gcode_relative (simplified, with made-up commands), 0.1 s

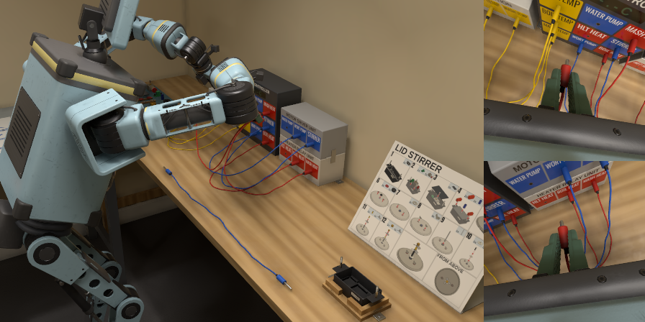R 589 -127 230, 54 -7 -84, -15 -99 -1, 12. L 597 147 238, 54 8 -84, 15 -99 1, 12. Base. Camera -340 -1568 970, 46 76 -47, 86 -51 0

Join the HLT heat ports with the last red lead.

T1 G91 G1 X13.8 Y10.1 Z-16.2 A0.0 B-1.1 C2.1 S0.4
T2 G91 G1 X16.7 Y-9.9 Z-13.6 A0.1 B-1.1 C-2.0 S0.0
